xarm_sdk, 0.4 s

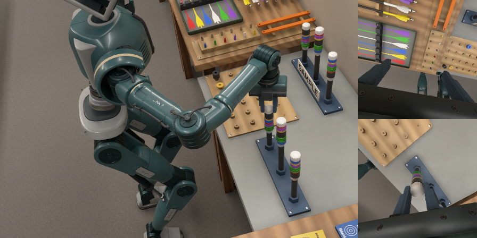R 463 -348 987, 1 1 -100, 92 -40 1, 26. L 507 303 1176, 0 0 -100, 0 -100 0, 110. Base. Camera 139 -1327 2049, 3 70 -72, 97 -20 -16
right.set_servo_cartesian([463.4, -347.8, 986.9, 179.6, -0.9, 66.6])
right.set_gripper_position(205)
left.set_servo_cartesian([507.4, 303.2, 1176.0, 180.0, 0.0, 0.1])
left.set_gripper_position(850)
base.move(0.0, 0.0, 0.0)

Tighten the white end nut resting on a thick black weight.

right.set_servo_cartesian([462.5, -349.6, 987.0, 180.1, -0.5, 17.9])
right.set_gripper_position(118)
left.set_servo_cartesian([507.6, 302.7, 1176.2, 180.0, 0.0, 0.1])
